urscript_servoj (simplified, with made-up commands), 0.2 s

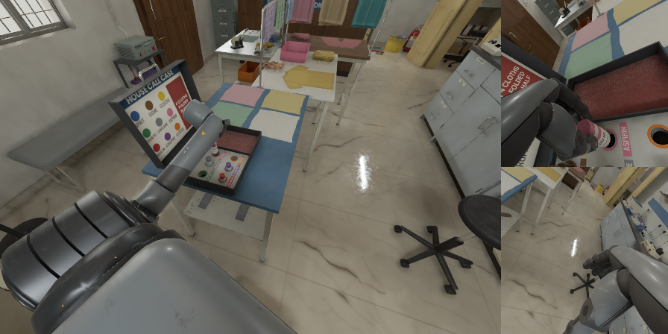R joints 68 137 -50 140 -70 55 -149, 377 -261 369, -1 -1 -100, 100 -1 -1, 96, tips 17 -13 122, 29 106 123, 6 107 125, -18 107 121. L joints 2 36 11 103 13 -81 40, 519 531 118, 0 0 -100, -74 -68 0, 21, tips 17 -25 124, 25 -63 125, 6 -64 124, -14 -42 57. Torso joints 685. Base. Head 35 49. Camera 114 45 637, 54 38 -75, 58 -82 0
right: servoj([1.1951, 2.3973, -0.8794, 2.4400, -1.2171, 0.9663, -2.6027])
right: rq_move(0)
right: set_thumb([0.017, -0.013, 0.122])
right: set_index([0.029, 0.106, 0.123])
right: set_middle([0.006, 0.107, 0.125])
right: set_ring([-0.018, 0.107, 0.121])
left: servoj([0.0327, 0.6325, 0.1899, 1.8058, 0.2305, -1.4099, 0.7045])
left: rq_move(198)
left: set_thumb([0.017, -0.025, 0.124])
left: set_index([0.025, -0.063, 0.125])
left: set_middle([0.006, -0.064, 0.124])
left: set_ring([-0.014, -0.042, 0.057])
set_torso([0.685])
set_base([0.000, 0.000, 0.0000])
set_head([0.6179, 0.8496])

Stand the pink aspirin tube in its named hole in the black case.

left: servoj([0.0371, 0.6302, 0.1836, 1.7988, 0.2262, -1.4054, 0.7068])
left: rq_move(238)
left: set_thumb([0.018, -0.039, 0.121])
left: set_index([0.024, -0.054, 0.122])
left: set_middle([0.006, -0.060, 0.123])
left: set_ring([-0.013, -0.042, 0.057])
